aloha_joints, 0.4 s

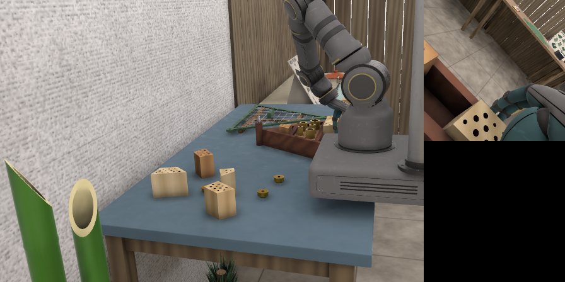R joints 8 34 -53 128 -6 51 125, 126 -278 78, 1 0 -100, -100 1 -1, 45, tips 12 11 105, 20 69 106, 5 69 106. Torso joints 583. Base. Camera 19 1157 491, 36 -89 -28, -93 -35 -8
[0.134, 0.588, -0.923, 2.225, -0.110, 0.887, 2.188, 0.56, 0.012, 0.011, 0.105, 0.020, 0.069, 0.106, 0.005, 0.069, 0.106, 0.583, 0.000, 0.000, 0.000]

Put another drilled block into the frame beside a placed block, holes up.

[-0.126, 0.393, -0.989, 2.261, -0.354, 0.904, 2.153, 0.72, 0.012, 0.005, 0.105, 0.021, 0.075, 0.106, 0.005, 0.075, 0.106, 0.584, 0.000, 0.000, 0.000]
